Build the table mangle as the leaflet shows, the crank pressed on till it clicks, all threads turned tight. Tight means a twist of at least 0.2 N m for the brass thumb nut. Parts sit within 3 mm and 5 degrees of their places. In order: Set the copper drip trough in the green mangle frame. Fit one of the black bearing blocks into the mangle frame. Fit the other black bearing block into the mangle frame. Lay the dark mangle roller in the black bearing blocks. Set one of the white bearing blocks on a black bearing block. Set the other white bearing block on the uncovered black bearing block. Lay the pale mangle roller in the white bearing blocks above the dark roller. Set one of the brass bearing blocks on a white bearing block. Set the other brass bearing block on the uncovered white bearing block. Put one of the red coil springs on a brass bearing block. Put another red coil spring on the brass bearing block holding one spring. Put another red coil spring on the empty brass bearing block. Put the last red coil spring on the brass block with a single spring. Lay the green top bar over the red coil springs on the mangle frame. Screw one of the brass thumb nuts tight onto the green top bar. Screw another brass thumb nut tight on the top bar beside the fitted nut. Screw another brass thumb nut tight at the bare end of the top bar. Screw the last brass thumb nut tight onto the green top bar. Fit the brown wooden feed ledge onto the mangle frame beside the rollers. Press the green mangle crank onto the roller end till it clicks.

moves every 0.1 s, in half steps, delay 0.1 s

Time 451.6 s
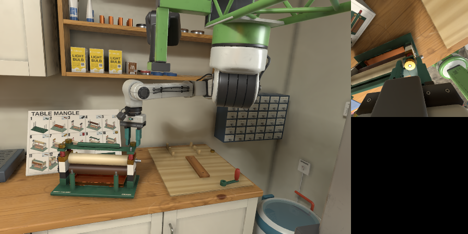C514 R461585469500600500599500483034e544521491

R509464508500496500500
R518460518500492500500
R535472533500484500500
R553488549500474500500e563482495
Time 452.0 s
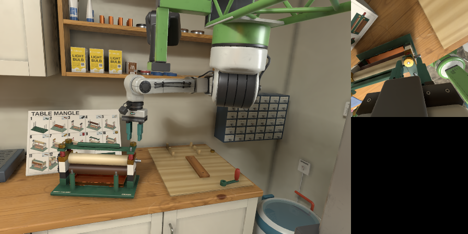C514 R464577471500600501599500487034e549517491

R567508561500468500500
R575524569500464500500
R578532570500462500500
R579532572500460500500e579504478
